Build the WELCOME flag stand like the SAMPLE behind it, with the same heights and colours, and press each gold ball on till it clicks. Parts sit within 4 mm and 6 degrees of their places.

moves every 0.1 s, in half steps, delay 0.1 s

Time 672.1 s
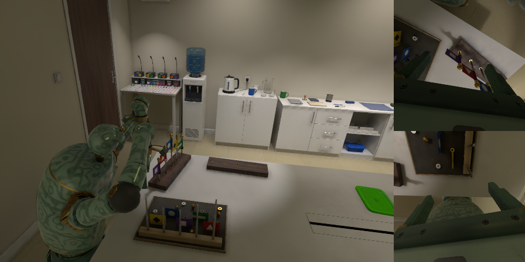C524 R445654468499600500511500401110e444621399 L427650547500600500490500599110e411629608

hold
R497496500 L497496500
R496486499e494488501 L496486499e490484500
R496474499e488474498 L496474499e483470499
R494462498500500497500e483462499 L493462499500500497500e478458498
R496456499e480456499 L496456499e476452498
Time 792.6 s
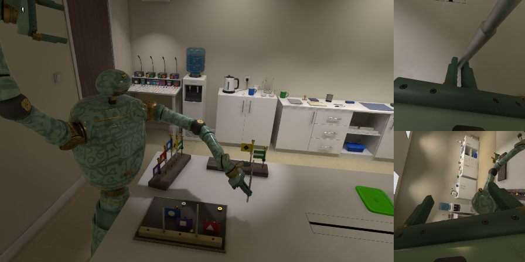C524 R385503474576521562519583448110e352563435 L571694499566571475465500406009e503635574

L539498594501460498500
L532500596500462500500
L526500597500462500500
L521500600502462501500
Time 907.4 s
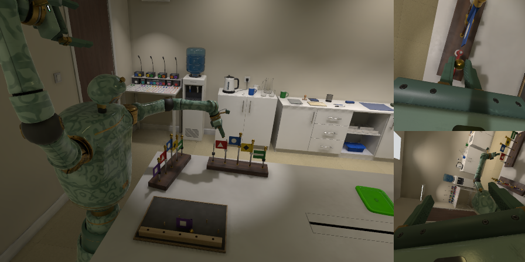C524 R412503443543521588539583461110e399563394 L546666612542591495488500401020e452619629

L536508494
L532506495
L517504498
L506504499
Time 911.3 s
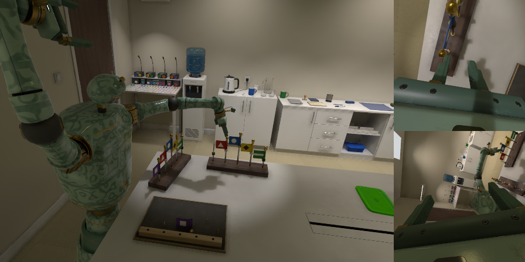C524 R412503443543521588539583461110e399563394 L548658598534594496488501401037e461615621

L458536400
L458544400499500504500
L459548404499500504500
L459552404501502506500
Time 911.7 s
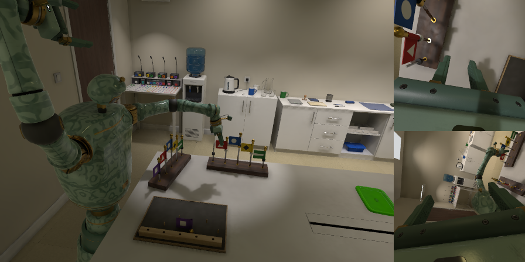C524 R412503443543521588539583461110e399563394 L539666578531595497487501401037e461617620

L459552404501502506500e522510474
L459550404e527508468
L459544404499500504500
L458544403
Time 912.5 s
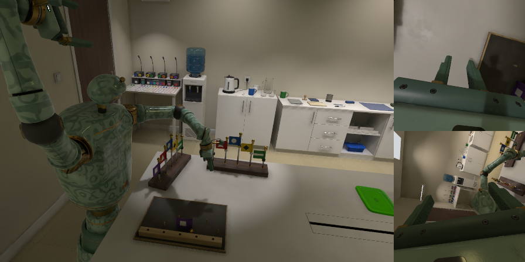C524 R412503443543521588539583461110e399563394 L522685537526596497486501401028e473623604

L457528398499502504500
L457526398500502503500
L456524396502500504500
L456520396499500504500
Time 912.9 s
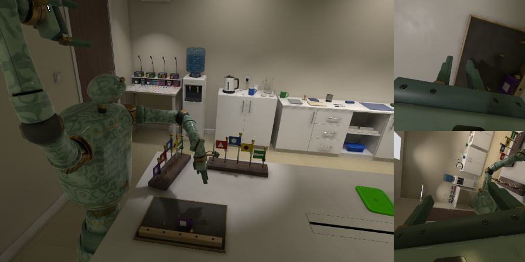C524 R412503443543521588539583461110e399563394 L513691516523597497485501401028e479626588

L456518396499500504500
L457518398e506506404
L457518398500502503500
L459520396499502504500
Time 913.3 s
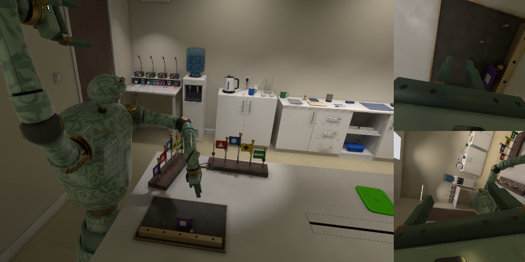C524 R412503443543522588539583461110e399563394 L503696494521598498486501401028e481629568

L459526399
L462530404500500503500
L471534425
L482534449499500502500
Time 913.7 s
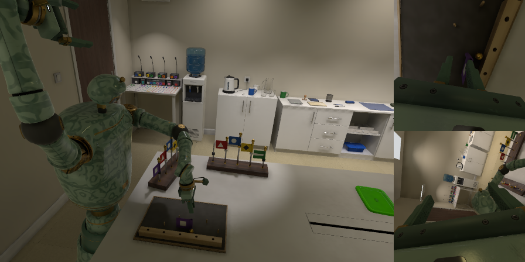C524 R412503443543521588539583461110e399563394 L495701473518598498485501401028e478632547

L493522476
L499508494
hold
hold
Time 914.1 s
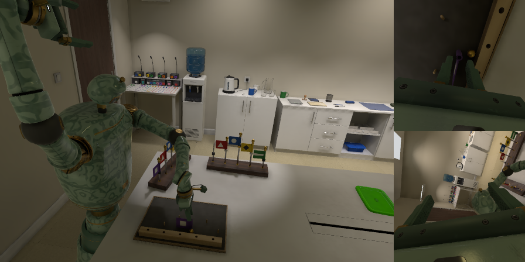C524 R412503443543521588539583461110e399563394 L494706468517598498485500401028e475636539

L504520501
L510542500
L510548500
L507540501
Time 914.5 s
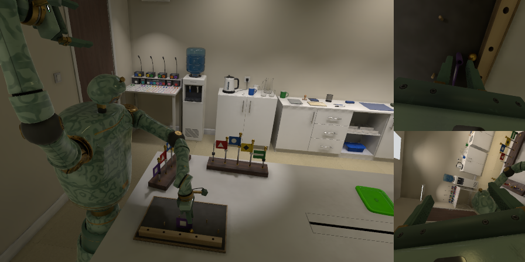C524 R412503443543521588539583461110e399563394 L495711468517599498485500401028e473639539

L503524500
hold
hold
L500498500500502500472
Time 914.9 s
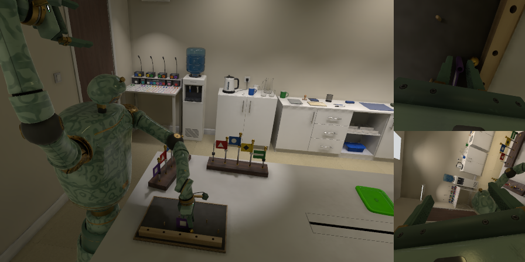C524 R412503443543521588539583461110e399563394 L496716468517599498485500401028e472642537

hold
L500498500500500500500
hold
hold
hold
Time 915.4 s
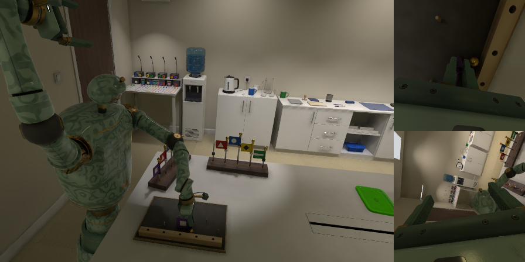C524 R412503443543521588539583461110e399563394 L496715468517599498485500401013e472642537

L499488502
L499474502
L500454500
L501440506
L504432529e526454537
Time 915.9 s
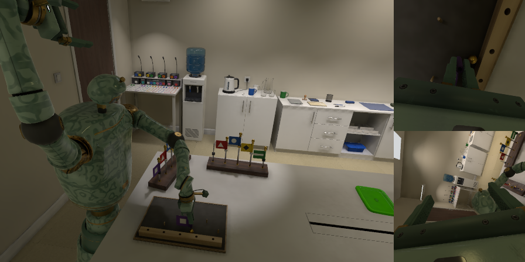C524 R412503443543521588539583461110e399563394 L496710468517598497485500401013e473639538

L511432556
L516444581502502501500
L518460595
L520468605
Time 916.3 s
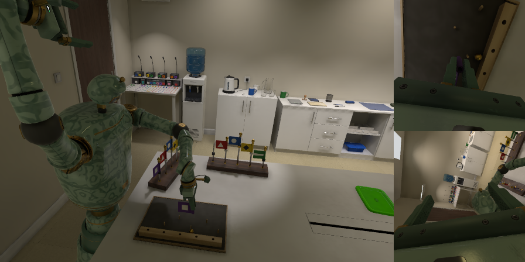C524 R412503443543521588539583461110e399563394 L498697478518598497484500401013e479630550

L522472606500502500500
L520472605
L519468603502502501500
L520460602
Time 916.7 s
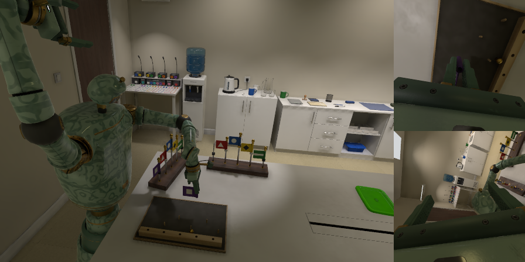C524 R412503443543521588539583461110e399563394 L503691500518598497483500402013e481626572

L520454599502502501500
L518450598
L518446595502502501500
L519440591
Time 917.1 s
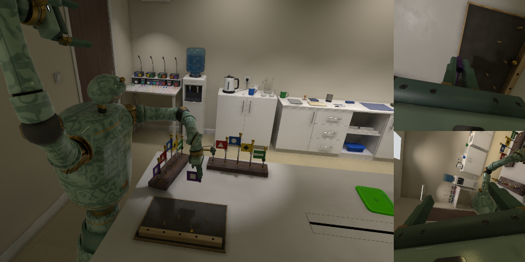C524 R412503443543521588539583461110e399563394 L507681520517598497481500402013e478621591

L518436588500502500500
L517436589
L516440591502502501500
L518450595
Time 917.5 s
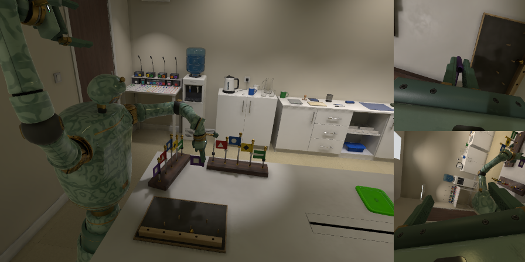C524 R412503443543521588539583461110e399563394 L511668539518598496480500402013e471615607

L521460600
L521476603
L522486606500500500500
L520496607e455502546
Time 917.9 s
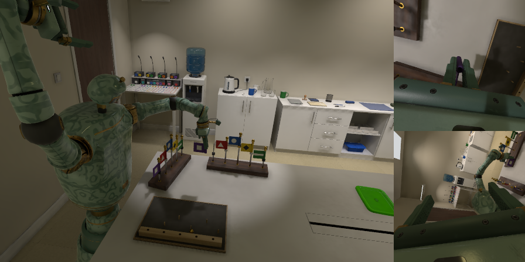C524 R412503443543521588539583461110e399563394 L515660559517599497479500402013e463613619

L519504606e457502540
L520512605
L521518603
L523522604
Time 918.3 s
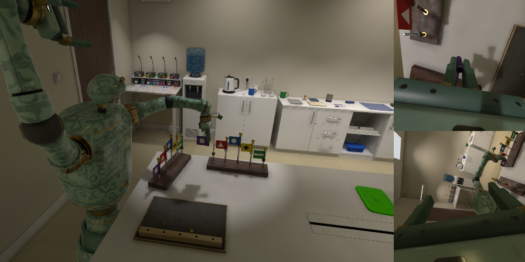C524 R412503443543521588539583461110e399563394 L520661582516599496479500402013e453614627

L520526605501502498500
L520530602
L519530596
L516528581
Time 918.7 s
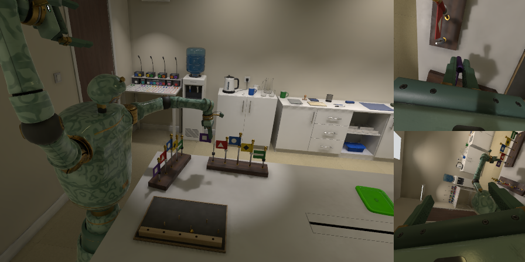C524 R412503443543521588539583461110e399563394 L525666603517599496478500402013e448617631

L511522559
L506510531
L501502508
hold
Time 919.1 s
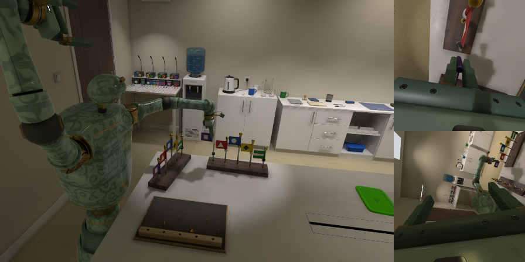C524 R412503443543521588539583461110e399563394 L527671617517599496478500402013e447618632

L498500499
hold
hold
L515502494
L530506489
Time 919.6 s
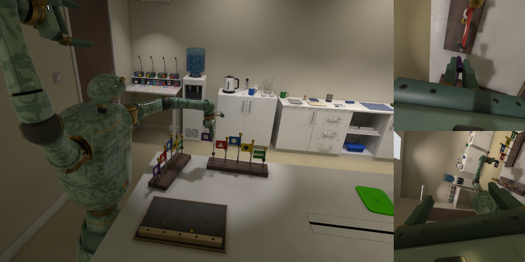C524 R412503443543521588539583461110e399563394 L527671617517598496478500402013e447618632

L526506490
L514504496
L503504500
L499508502
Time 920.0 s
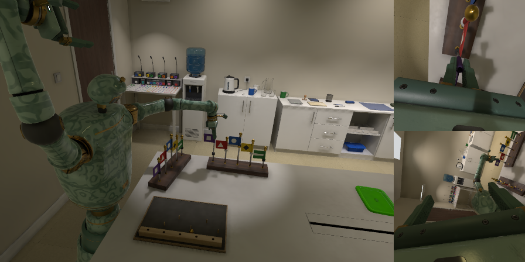C524 R413503443543521588539583461110e399563394 L532672615517599496478500402013e451619629

L499510502
L500510500
hold
hold
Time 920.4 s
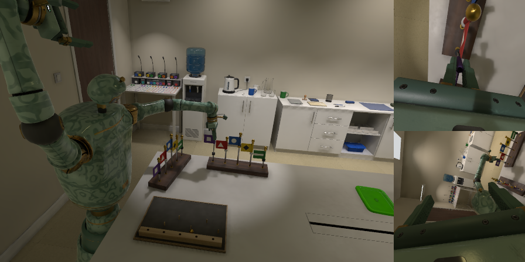C524 R413503443543521588539583461110e399563394 L532674615517598496478500402013e451620629

hold
hold
L499538502e500504500
L500574503
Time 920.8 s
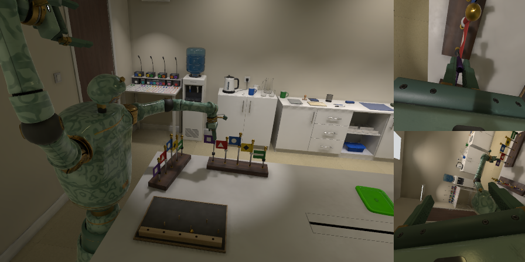C524 R412503443543521588539583461110e399563394 L532675615517598496478500402013e451620629

L500582503
L499568502
L498540499
hold
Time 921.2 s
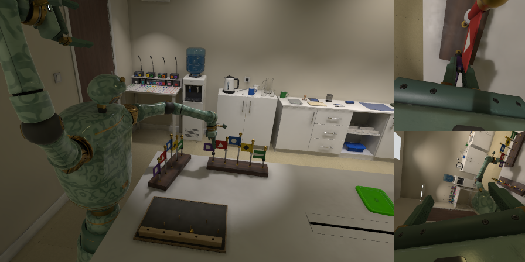C524 R413503443543522588539583461110e399563394 L532691615517599496478500402013e452624628

hold
hold
L499500502500500500524
hold
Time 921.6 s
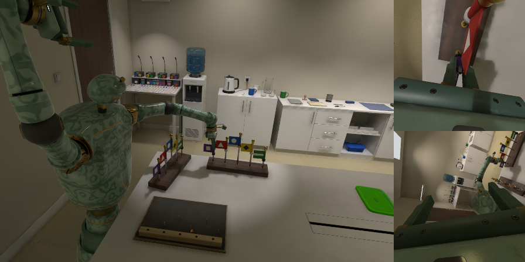C524 R412503443543521588539583461110e399563394 L532692615517598496478500402014e452624628

hold
L500498500
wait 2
L498466499
L498430496500498500500
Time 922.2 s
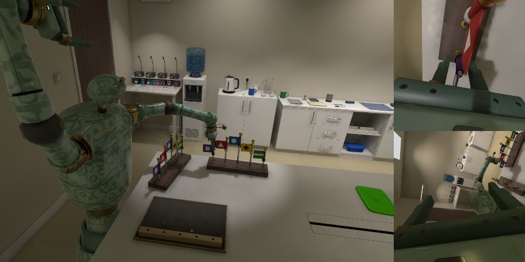C524 R412503443543521588539583461110e399563394 L532692615517598496478500402037e452624628

L496404492500496500500
L496400483500494500500
L491416464500486503500
L487442443500476503500
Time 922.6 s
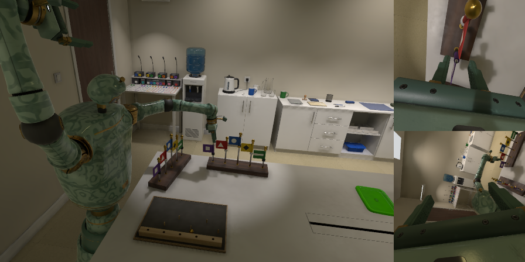C524 R412503443543521588539583461110e399563394 L532674613517598497481500402037e451619629

L485494430500472503500e508488494
L481542425500468503500
L481566422499468502500
L481568419499468502500
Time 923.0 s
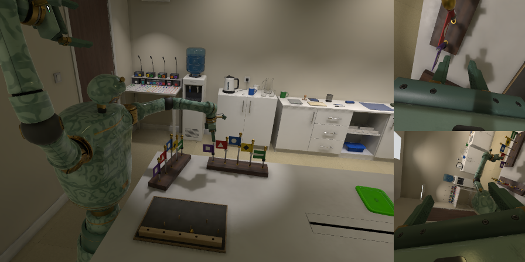C524 R412503443543521588539583461110e399563394 L528671600516599501501501400037e453617628

L481560417499466502500
L479550413499464502500
L477536411499464502500
L478524410497464503500
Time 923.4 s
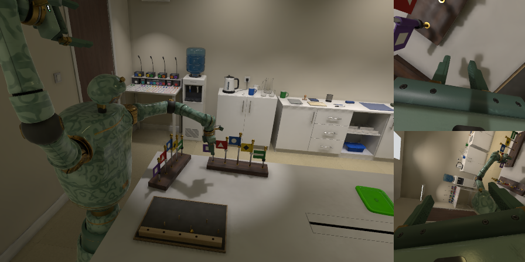C524 R412503443543521588539583461110e399563394 L524684583514599504525501403037e458621623

L477514406497464503500
L475510402499468502500e542494449
L476510397499474502500
L478512401499480502500
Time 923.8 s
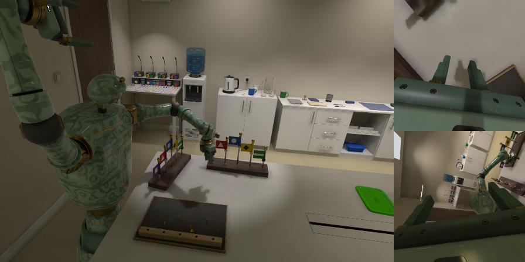C524 R412503443543521588539583461110e399563394 L519689563512599507549500413037e467621613

L481512419500486500500
L486510442
L491506470
hold
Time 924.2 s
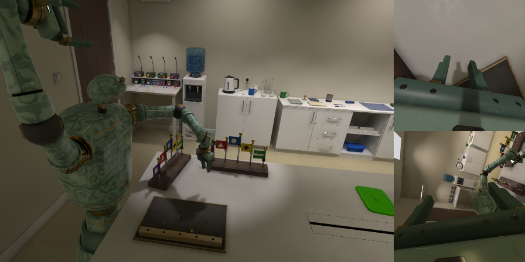C524 R413503443543521588539583461110e399563394 L515691545511599509558501418037e474622602

hold
hold
L500498500 B500499500
B501492500
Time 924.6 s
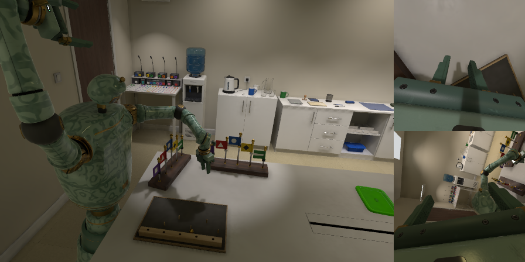C524 R412503443543521588539583461110e399563394 L515692544511599508557501418037e474622601

B501479500
L498498496500500500500 B502468500
B502464499
B502468499
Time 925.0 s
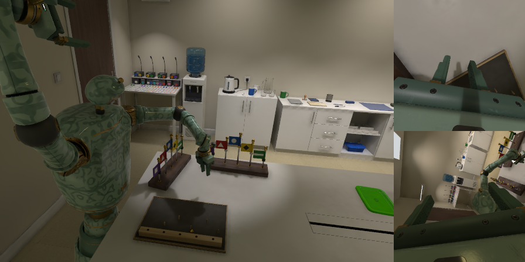C524 R412503436543522588539583460110e398563387 L514692537510599508558500418037e473622594

B501480500
hold
hold
hold
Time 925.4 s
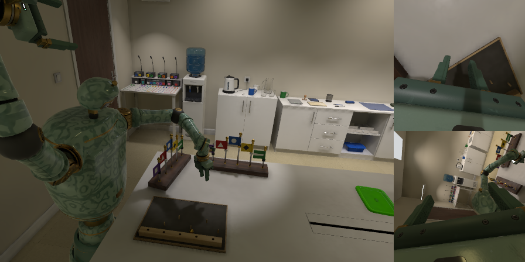C524 R410503425543521588539584461110e396563378 L512691527510599508557501418037e472622585

hold
hold
hold
hold
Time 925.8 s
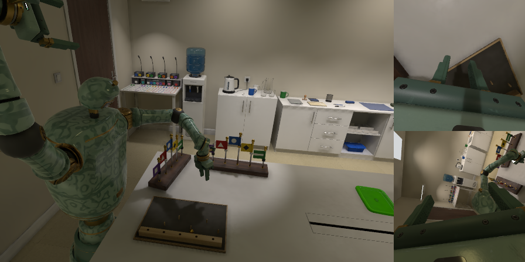C524 R410503426543521588539583461110e396563378 L512691528510599508557501418037e472622585

hold
hold
hold
L491508470500496500500
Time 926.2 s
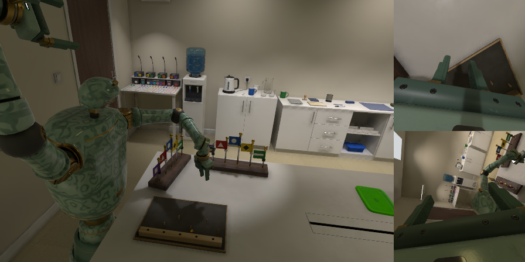C524 R410503427543521588539583461110e396563378 L512691528510599508557500418037e472622585

L486520439500490500500
L481534417500482500500
L479544413499476502500
L477552411499472502500
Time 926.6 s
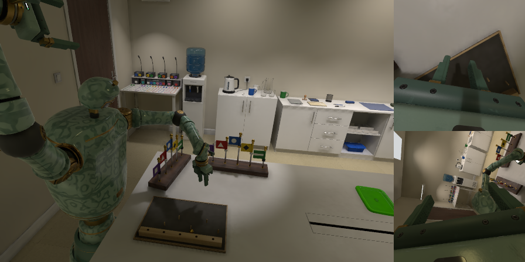C524 R410503427543521588539583461110e396563378 L510695517510599509563501422037e475624576

L479552413497470500500
L477548411497468500500
L477540408497466500500
L477526406497464500500
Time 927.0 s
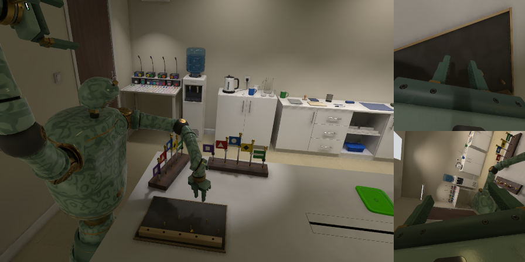C524 R410503427543522588539583461110e396563378 L505706498507599510579501438037e478631558

L476512403497464500500
L476498403497464500500
L475488404497464500500
L477484406498466499500
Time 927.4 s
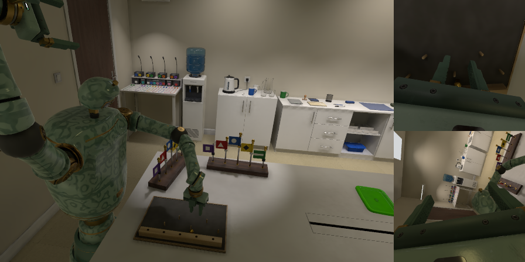C524 R410503427543521588539583461110e396563378 L500710478503599510592501461037e477634538

L479490413498468499500
L484506435497474500500
L491520461497482500500
L496518483498492499500
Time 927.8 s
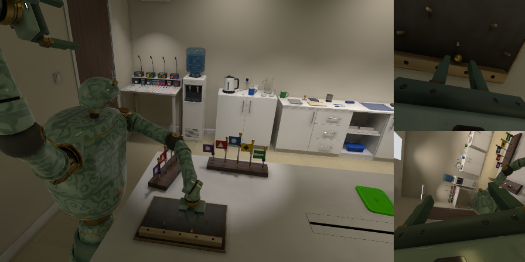C524 R410503426543521588539583461110e396563378 L496709460501600510599501483037e472634521

hold
hold
hold
L502520504
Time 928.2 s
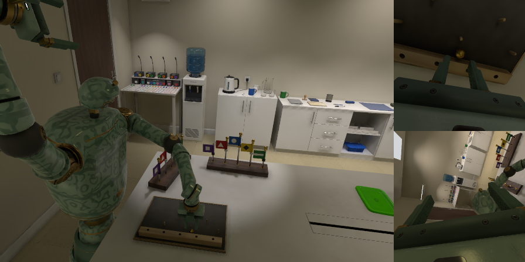C524 R410503427543521588539583461110e396563378 L495711458501600509599500487037e470636518

L501542508
L498548509e493522496
L501540508e493516496
L501522506
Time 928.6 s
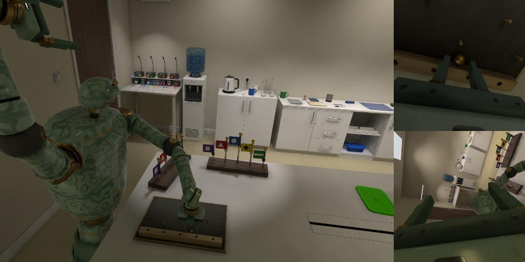C524 R410503427543521588539583461110e396563378 L495718459501600509599500487037e469639518

L499508502
hold
hold
L500498500500500500463
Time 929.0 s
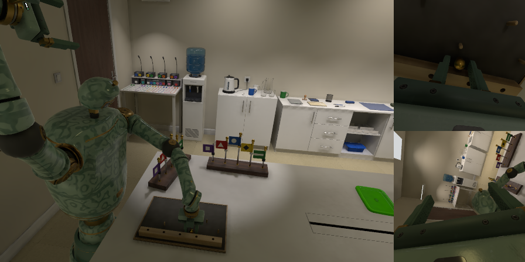C524 R410503427543521588539583461110e396563378 L495721460501600509599500487037e468641517

hold
hold
hold
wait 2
L511476525498508499500
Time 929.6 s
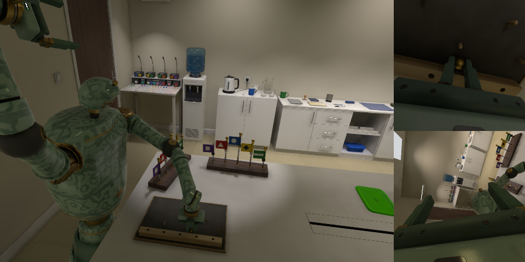C524 R410503427543521588539583461110e396563378 L496721460501600509599500487020e468641517

L523454550498516499500
L536452579500524500500
L542464594502530501500
L544474601502534501500
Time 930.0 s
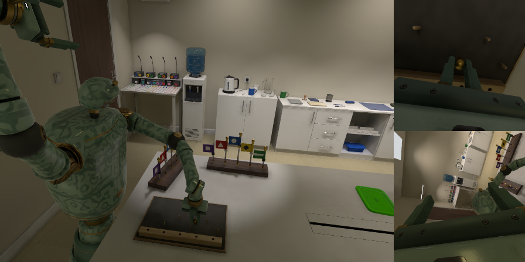C524 R410503427543521588539583461110e396563378 L501713471503600508597499474020e474636529

L544478604502534501500
L545482602500534500500
L546482605500534500500e504484586
L541482604500534500500
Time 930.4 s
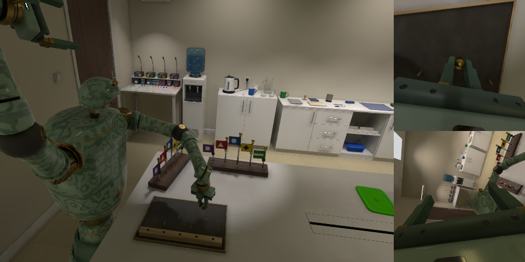C524 R410503427543521588539583461110e396563378 L511709493504600507587500450020e478633549

L537478606502534501500
L532474606502534501500
L527470605500534500500
L524466606501534498500
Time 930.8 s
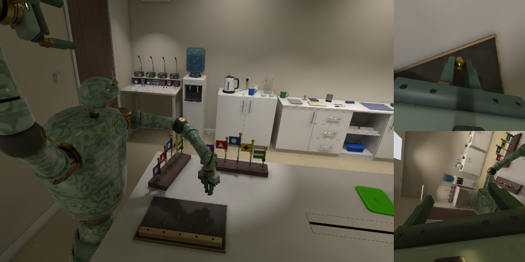C524 R410503427543521588539583461110e396563378 L519704515506600506572500430020e477630567

L517464605501534498500
L513458604500532500500
L509456603502532501500
L503452603502532501500
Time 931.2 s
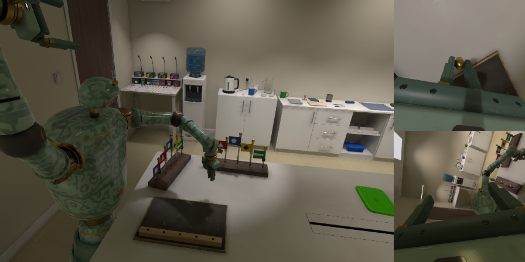C524 R410503427543521588539583461110e396563378 L523696537508600504553499415020e471627585

L499450602500532500500
L496450600500530500500e456474563
L496448600500530500500
L494450601502528501500
